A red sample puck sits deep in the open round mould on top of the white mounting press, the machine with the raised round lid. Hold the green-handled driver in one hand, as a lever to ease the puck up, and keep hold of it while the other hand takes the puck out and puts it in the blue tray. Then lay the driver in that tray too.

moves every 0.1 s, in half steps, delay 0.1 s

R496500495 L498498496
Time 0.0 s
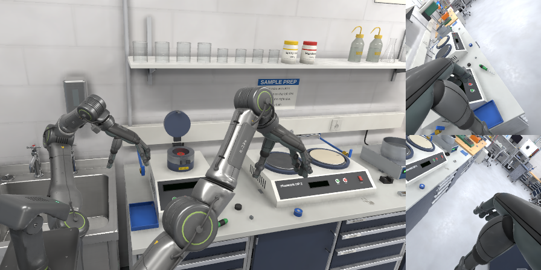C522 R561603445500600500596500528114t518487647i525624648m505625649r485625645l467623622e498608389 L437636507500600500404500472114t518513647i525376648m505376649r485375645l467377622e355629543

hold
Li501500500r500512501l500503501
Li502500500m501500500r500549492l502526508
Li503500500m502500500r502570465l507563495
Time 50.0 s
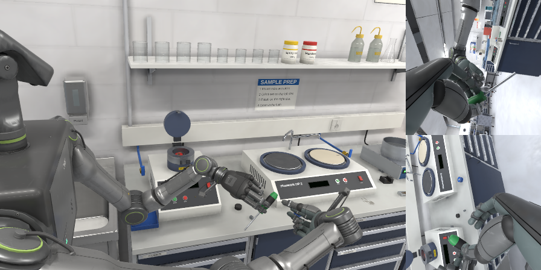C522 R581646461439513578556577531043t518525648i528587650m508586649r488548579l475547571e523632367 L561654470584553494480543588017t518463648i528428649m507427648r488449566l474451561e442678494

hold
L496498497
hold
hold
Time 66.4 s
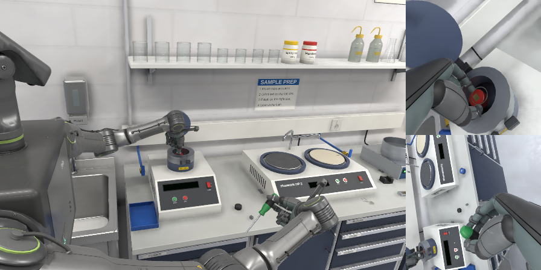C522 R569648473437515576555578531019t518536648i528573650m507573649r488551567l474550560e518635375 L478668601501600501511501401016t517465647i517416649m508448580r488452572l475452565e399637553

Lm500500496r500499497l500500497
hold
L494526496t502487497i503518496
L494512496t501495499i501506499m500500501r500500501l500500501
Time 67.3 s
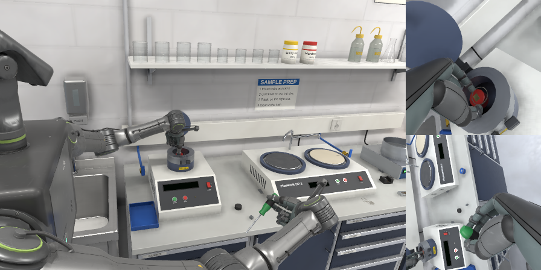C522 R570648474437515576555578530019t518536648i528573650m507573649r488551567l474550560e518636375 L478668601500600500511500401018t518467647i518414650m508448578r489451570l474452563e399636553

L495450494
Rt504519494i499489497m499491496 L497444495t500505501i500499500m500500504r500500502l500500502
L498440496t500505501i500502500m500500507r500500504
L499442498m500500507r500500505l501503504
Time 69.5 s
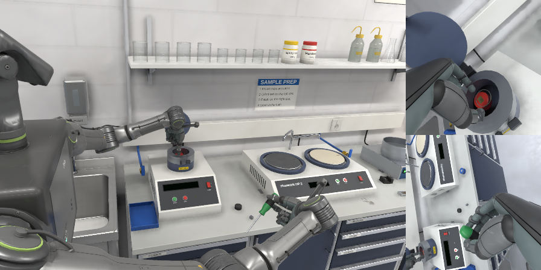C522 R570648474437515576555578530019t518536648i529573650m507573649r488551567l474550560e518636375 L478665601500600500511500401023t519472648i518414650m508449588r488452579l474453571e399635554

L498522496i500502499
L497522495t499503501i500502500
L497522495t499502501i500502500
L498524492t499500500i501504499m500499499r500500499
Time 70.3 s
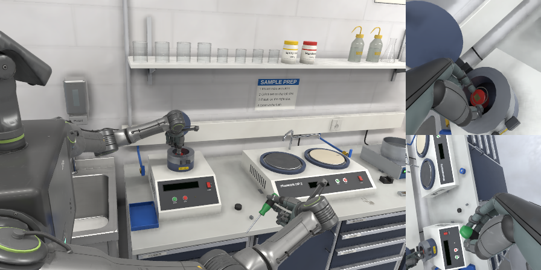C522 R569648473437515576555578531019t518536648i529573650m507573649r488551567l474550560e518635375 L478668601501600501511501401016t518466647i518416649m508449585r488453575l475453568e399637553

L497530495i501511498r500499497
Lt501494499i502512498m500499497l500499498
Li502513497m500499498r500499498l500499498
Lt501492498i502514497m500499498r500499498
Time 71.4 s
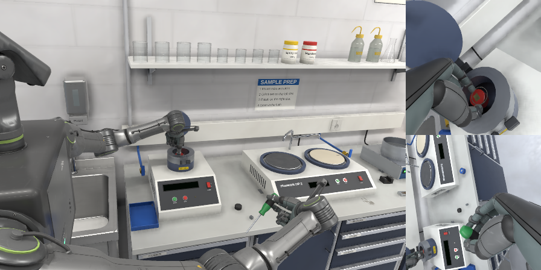C522 R570648473437515576555578530019t518536648i529573650m507573649r488551567l474550560e518635375 L478668601500600501511500401016t517465646i517415649m508447578r489450570l474451563e399637553

L496484495t500502500i500499500
L496474495t500502500i500498500
L496462495t500502500
L497450495t500502500
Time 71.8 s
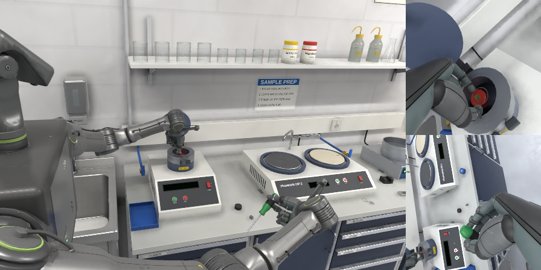C522 R570648474437515576555578530019t518536648i528573650m507573649r488551567l474550560e518636375 L478666601500600500511500401019t517467646i517413649m508447578r488451570l474451564e399635553

L497444495t500504501i500501500m500501504r500500502l501501503
L498440496t500505501m500501507r500500504l501501504
L498442496t501505501m500500507r500500504
L498448496m499500505r500499504l500500502
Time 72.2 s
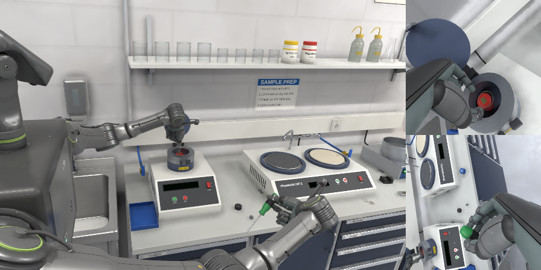C522 R570648473437515576555578530019t518536648i528573650m507573649r488551567l474550560e518636375 L478658601500600501511501401023t517472647i518414649m508448585r488451574l474452567e400630555

L496460497r500500502l500500502
L496474497m500500502r500500502l500500502
Lr500501502
L498492496l500501501
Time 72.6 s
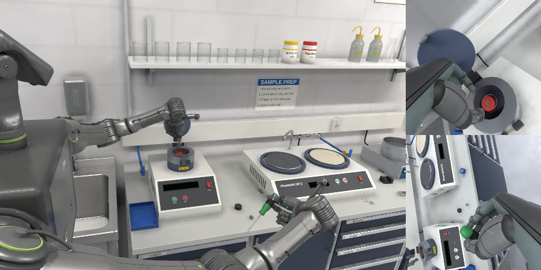C522 R570648474437515576555578530019t518536648i528573650m507573649r488551567l474550560e518636375 L478653601500600500511500401025t518474647i518414649m508448587r488451577l474452569e400627557

Lr500501502
Ll501501501
hold
L498500496
L498514496
L498532496
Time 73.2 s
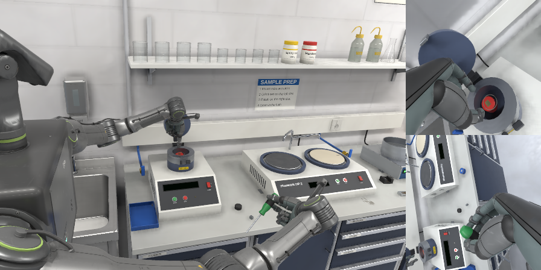C522 R570648474437515576555578530019t518536648i528573650m507573649r488551567l474550560e518636375 L478653601500600500511500401025t518474648i518414649m508448588r489452579l475454571e400627557

L499548498
L501554497
Rt501519494 L499550498
L498542496
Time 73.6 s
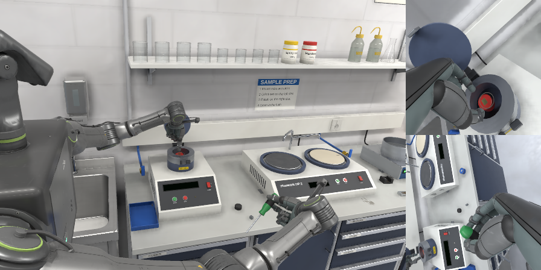C522 R570648474437515576555578530019t518536648i528573650m507573649r488551567l474550560e518636375 L478660601500600500511500401025t518474648i518414649m508448588r489452579l475454571e400632555

L498534496
L498528496i500501500
L496524497t500501501
L497522495t499501501i500502500
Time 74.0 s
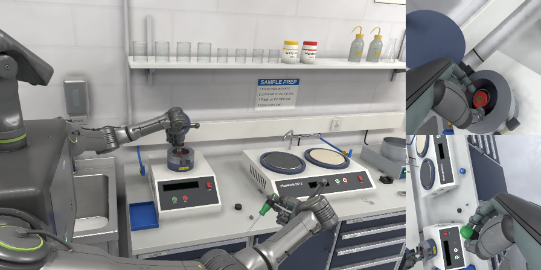C522 R570648474437515576555578530019t517536648i528572650m507573649r488551567l474550560e518636375 L478666601500600500511500401022t518471647i518414649m508448588r489452579l475454571e400635553

L497522495t499500500i501504499
L499522494t499502501i500502500
L499522494t500504501i500502500
L497526495t500506501
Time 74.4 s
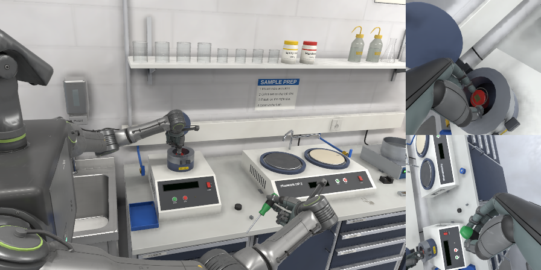C522 R570648473437515576555578530019t517536648i528572650m507573649r488551567l474550560e518636375 L478668601500600501511501401018t518467647i518415649m508448588r489452579l475454571e400637553

L497528495t500507501i500503500
L497530495t500501500i500505499
Lt501492498i501512497m500500498r500500497l500500498
Lt502484496i503519495m500500496r500500496l501500497
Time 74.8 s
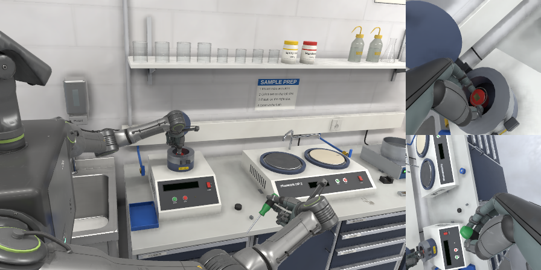C522 R570648473437515576555578530019t517536648i528572650m507573649r488551567l474550560e518635375 L479669601501600500511500401017t517466647i518416649m508448588r489452579l475454570e400637552

Lt502481495i503522494
Lm500500496r500500496l501499497
Lm500500496l501499497
Lm500500496r500500497
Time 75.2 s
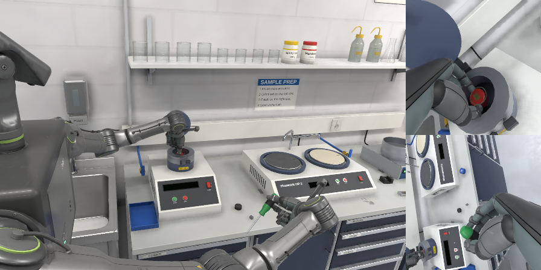C522 R569648473437515576555578530019t517536648i528572650m507573649r488551567l474550560e518635375 L479669601501600500511500401015t517465647i518415649m508448583r489452574l475453566e400637552

Lm500500496r499500497l500500497
hold
Lm500500496r500499497l500500497
hold
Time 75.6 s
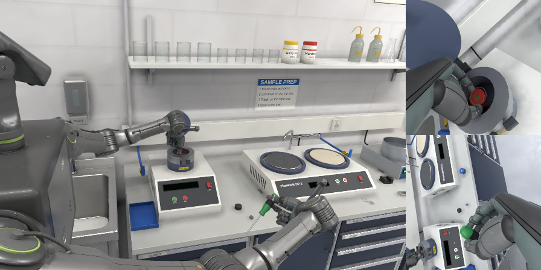C522 R570648473437515576555578530019t517536648i528572650m507573649r488551567l474550560e518635375 L479669601501600500511500401015t517465647i517415649m508448578r488452570l475453563e400637552

L496522495t503484496i503521495m500499498r500499498l500499498
L496512495t503486496i503519495m500498499r499499498
Rt503519494 L496498495t502487497i502518496l500499499
L497480495t502488497i502517496m500499499r500498499l500499499
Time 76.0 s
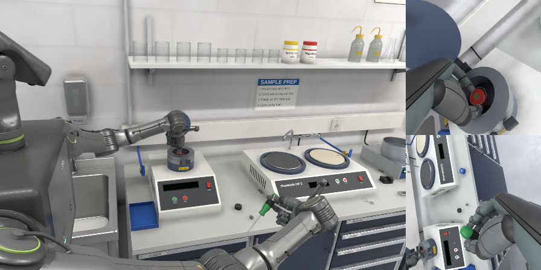C522 R570648473437515576555578530019t517536648i528572650m507573649r488551567l474550560e518635375 L479669601501600500511500401016t517465647i518416649m508446575r488451567l474451561e400637553

L497462495i502516496r500498499
L497446493t502488497l500499500
L495432494t501492498i502510498
L495432494t500496499i501505499
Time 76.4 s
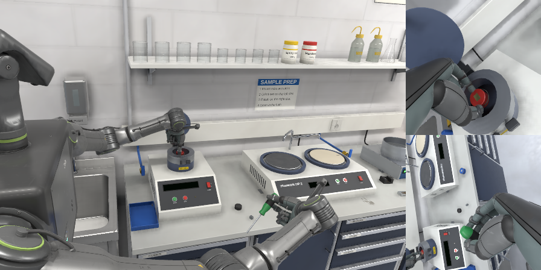C522 R570648474437515576555578530019t518536648i528572650m507573649r488551567l474550560e518636375 L479663601500600500511500401018t518467647i518416649m508446574r488449567l474450560e400634554

L496436495t500495499m500501501r500500501l501500501
L499444498m500501502
L499452498l501501502
L498466496
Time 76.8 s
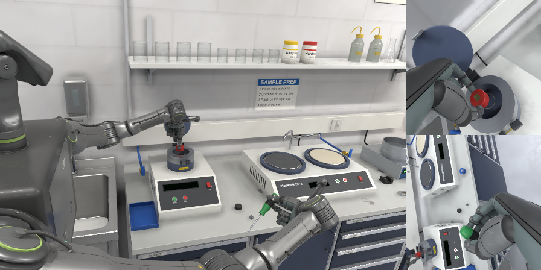C522 R570648474437515576555578530019t518536648i528572650m507573649r488551567l474550560e518636375 L478655601500600501511501401018t518468648i518416649m508447576r488449568l474451561e400628556

hold
L497488495
hold
hold
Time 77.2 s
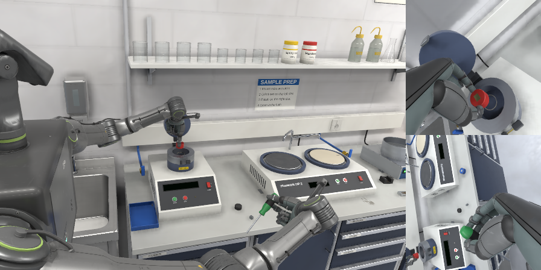C522 R570648474437515576555578530019t518536648i528572650m507573649r488551567l474550560e518636375 L478652601500600500511500401018t518468648i518416649m508447576r488449568l474451562e401627557

Lt500494499i501505500m500500501r500501501
L495496494
L485490472501510502500
L470482446504524505500
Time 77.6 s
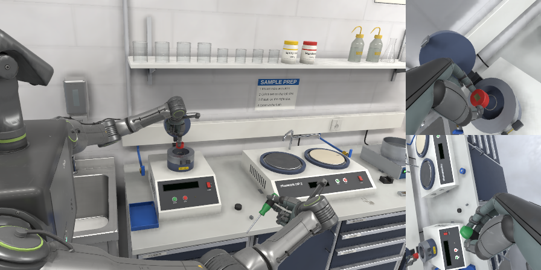C522 R570648474437515576555578530019t518536648i528572650m507573649r488551567l474550560e518636375 L478652600500600500510500401018t518467648i518415650m508447577r488450569l474451563e400627557

L453474409505542506500
L438470381504554509500i500507499
L426476360502564510500t500493498i500508498m500500499r499499499l500500499
L423484350500568513500t500490498i501510498r499499498l500499499
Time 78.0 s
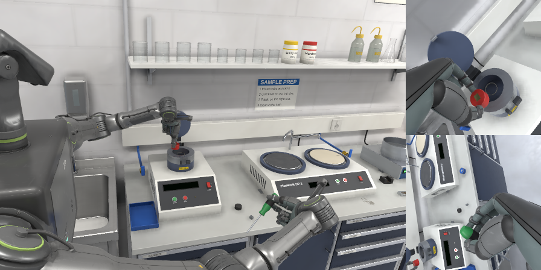C522 R570648474437515576555578531019t518536648i528572650m507573649r488551567l474550560e518636375 L471649586497600505486504401018t518467648i518416649m508447577r488450569l474451562e384617559

L425502354497566512500t501489497i502511497m500499498
L432516364494562511500t501487497i502512498l500499499
L437532375493560510500
L442550381493558508500r500499499
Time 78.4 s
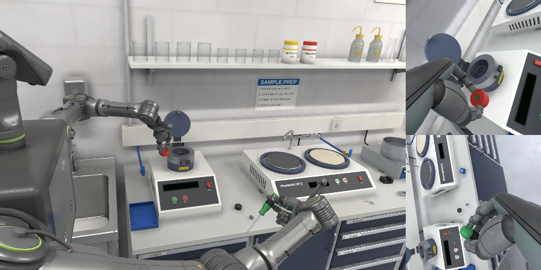C522 R570648473437515576555578531019t518536648i528572650m507573649r488551567l474550560e518635375 L460650566493599507454503411018t517467648i518416649m508446575r488449567l474450561e367594560

L444566385492558506500i501513497
L446588389491560504500
L446608393490560502500
L451620404491558500500
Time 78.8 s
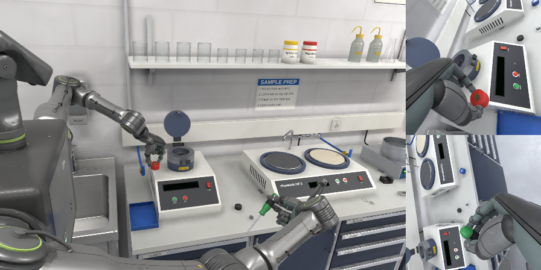C522 R570648473437515576555578531019t518536648i528572650m507573649r488551567l474550560e518635375 L453662550492599507429499429018t517467648i518417649m508446575r488448567l474450561e360583558

L457624417492552497500
L462624429491548495500
L468624436492544493500
L472624440492540493500
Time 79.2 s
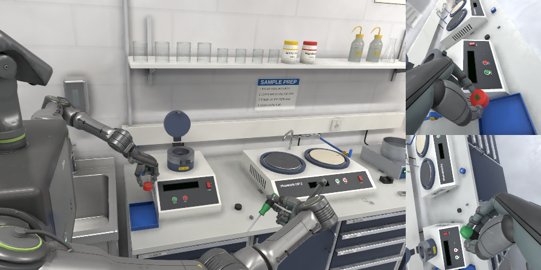C522 R569648474437515576555578530019t518536648i528572650m507573649r488551567l474550560e518635375 L447681538494600504413497451018t517467648i518417649m508446575r488448567l474450561e346609551

L475616446494536492500
L479606455495530494500
L482588462495524494500
L486568471497518493500
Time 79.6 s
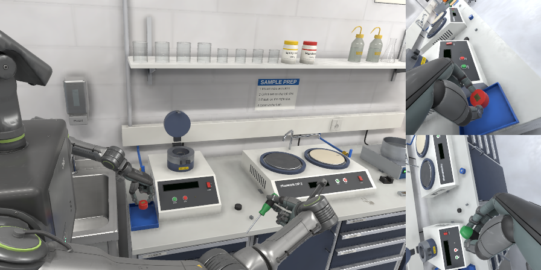C522 R570648473437515576555578530019t518536648i528572650m507573649r488551567l474550560e518635375 L444698531498600502406499467018t517467648i518417649m508446575r488448567l474450561e336633538

L491542480497512495500
hold
Lt501489497i502510498m500500499
L498500496t500493498i501506499
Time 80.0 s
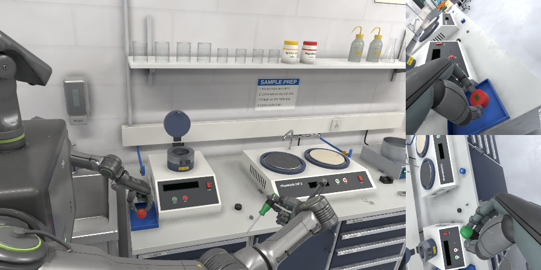C522 R570648473437515576555578530019t518536648i528572650m507573649r488551567l474550560e518635375 L443704529500600501404501472018t517467648i518417649m508446575r488448567l474450561e333638533

Lt500495499i501504499m500501501r500501500
Lm500501502r500501501l501501501
L498502496
Rt503519495i498487496m500492497 L497520495m500500502r500500501
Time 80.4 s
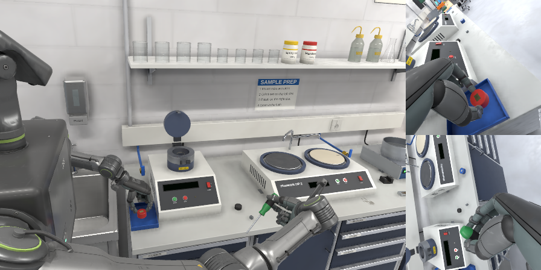C522 R570648474437515576555578530019t518536648i528572650m507573649r488551567l474550560e518635375 L443704529501600501404501472018t517467648i518416649m508447576r488450568l474451562e333639532

L497538495
L499552494
L497556495
L498550496
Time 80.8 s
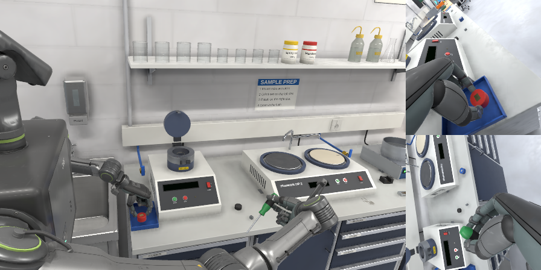C522 R570648474437515576555578530019t517535648i528572650m507573649r488551567l474550560e518635375 L443711528501600500404501472018t517467648i518416649m508447578r488449568l474451562e332647526

L498540496t501493498i500506499r500500501l501500501
L498524496t501494499
Lt500496499i500504499
Lt500499500i501501500r500500499l500500499
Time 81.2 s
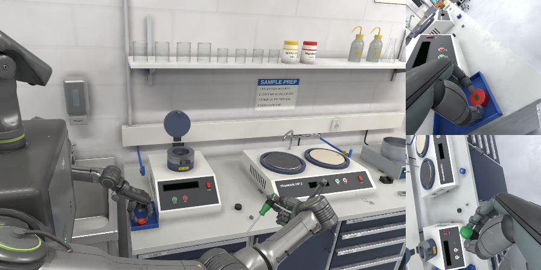C522 R570648473437515576555578530019t517535648i528572650m507573649r488551567l474550560e518635375 L443716528501600500404501472018t517467647i518416649m508447578r488449569l475451563e332652521

Lt500501500i501500500
Li500499500
Lt500502500i500499500
L499498498i500499500
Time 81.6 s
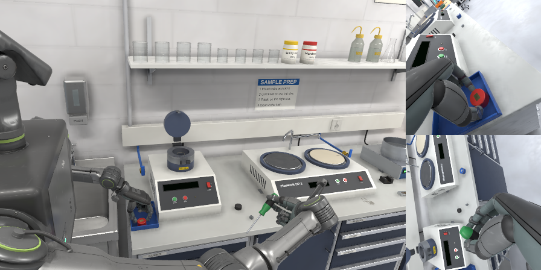C522 R570648474437515576555578530019t517535648i528572650m507573649r488551567l474550560e518635375 L443717528501600500404501472021t517469648i518414649m508447578r488450568l474451562e332653521

Lt500504500i500497500
Lt500504500i500496500r500500501l500500501
Rt504520494i498488496 Lt501506500i500498500m500501505r500501502l500500503
Lt501505500m500500507r500504504l500501503
Li500501500m499501508r500502507
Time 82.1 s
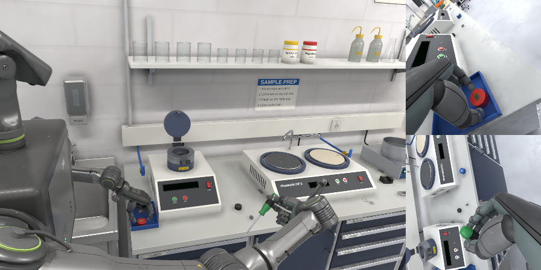C522 R570648474437515576555578530019t518535648i528572650m507573649r488551567l474550560e518635375 L443717528501600501404501472028t517475648i518411649m508448582r488451570l474451564e332653521

Li500501500m499500506l501503504
Lr500499504l501502504
Lr500500503
Ll501500502
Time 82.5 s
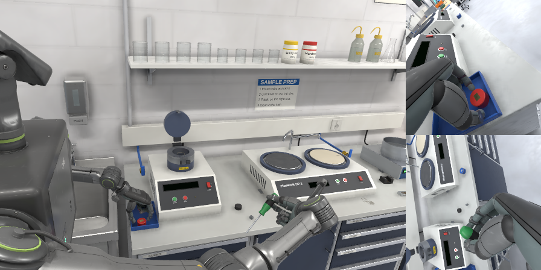C522 R570648474437515576555578530019t518535648i528572650m507573649r488551567l474550560e518635375 L443717528501600501404501472029t518476648i518411649m507448588r488452578l475454569e332653521

Ll501500502
hold
L498492496l500499501
L498474496
L498452496
L498434496
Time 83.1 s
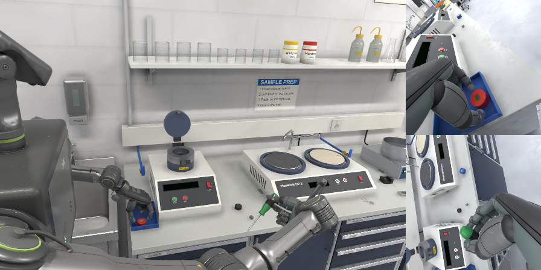C522 R570648474437515576555578530019t518535648i528572650m507573649r488551567l474550560e518635375 L443714528501600501404501472029t518476648i518411649m507448588r488452578l475453570e332650523

L497428499
L497432499
L499444498m500500501r500500501
L498462496
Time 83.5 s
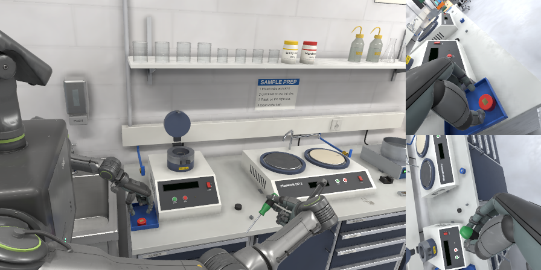C522 R570648474437515576555578530019t518535648i528572650m507573649r488551567l474550560e518635375 L443704528501600501404501471029t518476648i518411649m507448588r488452578l475453570e332639532

hold
hold
hold
hold
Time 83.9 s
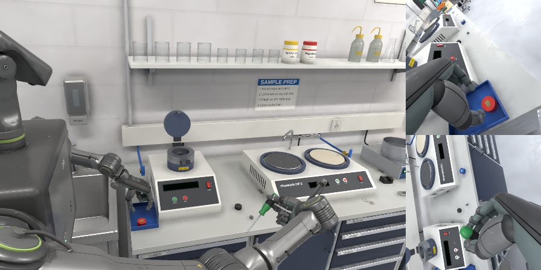C522 R570648473437515576555578530019t518535648i528572650m507573649r488551567l474550560e518635375 L443702528501600501404501472029t518476648i518411649m507448588r488452579l475453570e333636534

hold
Lt500505501i501494501m500500506
Lt500516503i501487502m499496526
Lt500528501i504473501m498470551
Lt501529498i507475499m498441552
Lt500520497i505483498m500433531
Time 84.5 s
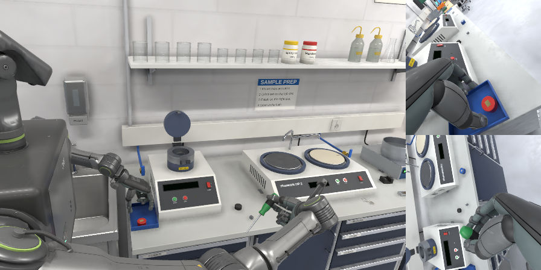C522 R570648473437515576555578530019t518535648i528572650m507573649r488551567l474550560e518635375 L443702528501600501404501472069t518498650i521389651m506433631r488452579l475453570e333636534

Li506492498m502462508
Lm502481500
Li503497499
Lm501495500
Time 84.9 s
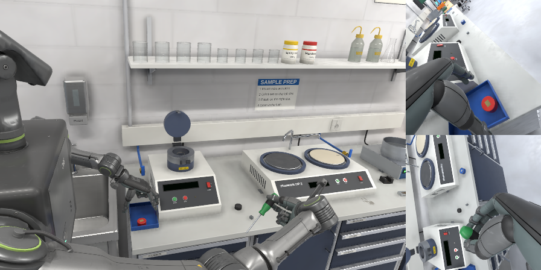C522 R570648474437515576555578530019t518535648i528572650m507573649r488551567l474550560e518635375 L443702528501600501404501472114t518512647i528377649m507378649r488452579l475453570e333636534

R498498490 L502494495500502500500t500495501i500502501m501503500
R501500469500502504500 L518482483502508495500t500491501i500504500m500507500
R503504441499502507500 L538466469503518488500t500489501i500507500m500510500
R507510406499504512500 L564446448503530479500t500489500i500509500m500511500
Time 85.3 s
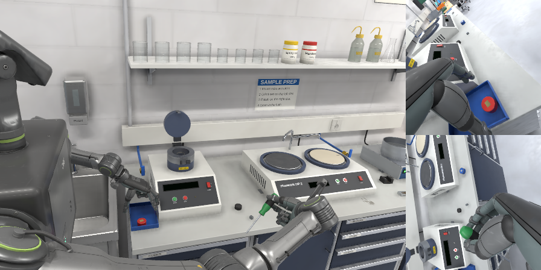C522 R570648472437514577555578530019t518535648i528572650m507573649r488551567l474550560e518637373 L444701527501600501404502473106t518505648i528382650m507381649r488452579l475453570e334637535

R506516380499506516500 L586430433504538471500t500489500i500509500m500511500
R500524372497510526500 L599420423506544466500t500490500i500510500m500511500
R486528385495512531500 L607414417505548464500t500490500i500510500m500511500
R469532428493512536500 L609416416506550462500t500489500i500510500m500511500
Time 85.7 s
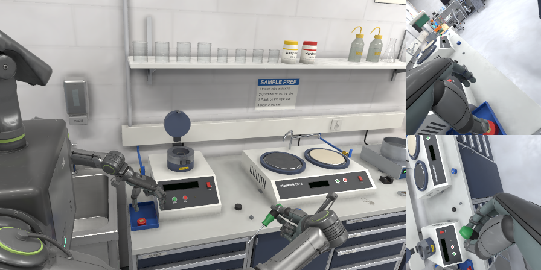C522 R571651456440510579548583526019t518535648i528572650m507573649r488551567l474550560e517646361 L457691518516599502402516493080t518492648i528394650m507395649r488452579l475453570e341643535

R454532473492510535500 L611418417504550461500t500490500i500510500m500511500
R450526512494508529500 L613420416506550460500t500491500i500510500m500511500
R456518529497506521500 L616424417506552460500t500491500i500510500m500506500
R472510524 L617426414506552460500t500498500i500505500m500505500
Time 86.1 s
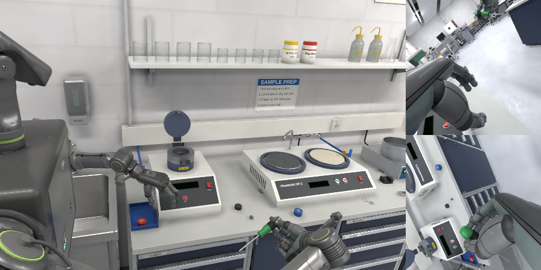C522 R565655451443503582535591521019t518535648i528572650m507573649r488551567l474550560e513653360 L475679505535594498408534519054t518480648i528407650m507409649r488452579l475453570e354655533

L620430413506554460500t500498500i500505500m500504500
R494502501499500503500 L621432410505554458500i500503499m500502499
L623436409505554458500t500494499i500505499m500503499r500500498l500500499
L624440411505554458500t500499500i500501500m500501500r500499500l500500501
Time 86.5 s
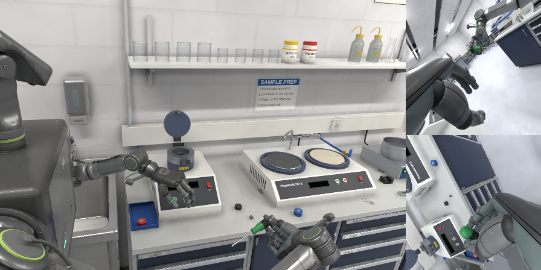C522 R563657454444501583532593520019t518535648i528572650m507573649r488551567l474550560e512654361 L494668492551585489426550544046t518477648i528413649m507413649r488452579l475453570e376670527

L626444410505556458500t500498500i500501500l500500501
L628450411505556458500i500499500m500499500r500500501
L628454411505556458500
L623458414506554460500
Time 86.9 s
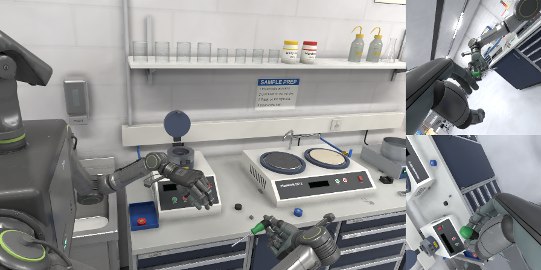C522 R563657454444502583531593519019t518535648i528572650m507573649r488551567l474550560e512654361 L514660479563573475453562563043t518475648i528414649m507414649r488452579l474453571e402679516

R498496496 L614462418505550463500
L602468426504544467500
L589472436504538471500
L572476446504532476500
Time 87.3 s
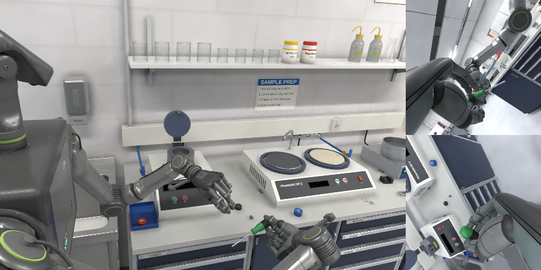C522 R563657454444501583531593519019t518535648i528572650m507573649r488551567l474550560e512654361 L532654467568561460484566573043t518474648i528414649m507414649r488452579l474453571e425680506

L556482459502524481500
L534488473501516488500
hold
hold
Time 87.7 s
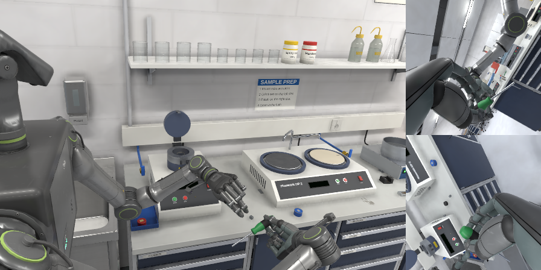C522 R563657454444501583531593520019t518535648i528572650m507573649r488551567l474550560e512654361 L541652460568555452500566575043t518474648i528414649m507414649r488452579l474453571e435678502

hold
hold
Rt502520494i499488496m500493497
hold
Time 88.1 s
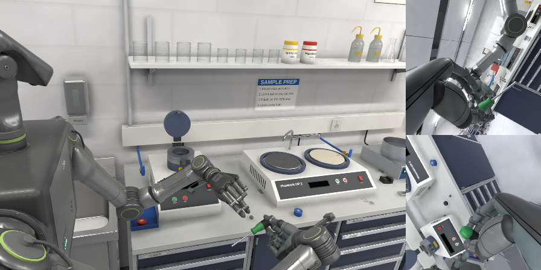C522 R563656454444501583531593520019t518535648i528572650m507573649r488551567l474550560e512654361 L541652460568555451501566575043t518474648i528414649m507414649r488452579l474453571e436678502

hold
hold
R499498498 L499500498
hold
hold
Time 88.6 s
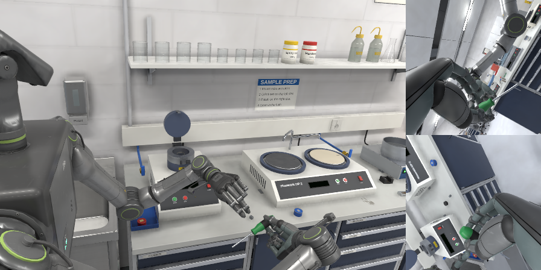C522 R563657454444501583531593520019t517536648i529572650m508573649r488551567l474550560e512654361 L541652460568555451500566575043t518474648i528414649m507414649r488452579l474453571e436678502

hold
hold
L509506487
Rt504520494 L519516475
